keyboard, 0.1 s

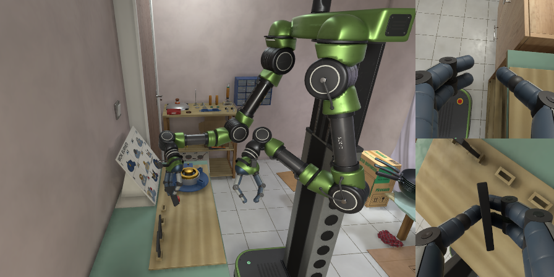R -150 642 877, -5 87 -49, -71 31 63, 2, tips 0 -10 144, 12 8 146, -12 9 146. L 156 553 720, 6 74 -67, -100 0 -10, 26, tips 0 22 145, 12 -21 146, -12 -21 146. Base. Camera 784, 0 40 91, 100 0 0

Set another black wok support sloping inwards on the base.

R> s1 x2 L> s1 B 0 -29 -0.1
